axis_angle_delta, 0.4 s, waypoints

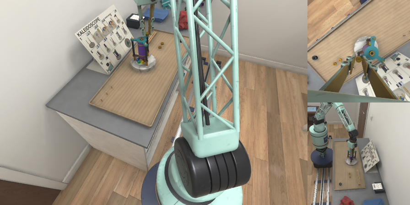R 775 -344 222, 0 0 -100, 23 97 0, 30. Base. Camera 37 166 718, 46 -35 -82, -61 -79 0

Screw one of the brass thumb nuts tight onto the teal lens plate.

position: 0.0 0.0 0.0; rotation: 0.00 0.00 1.00 11.9; gripper: 3.9
base: 0.0 0.0 0.0
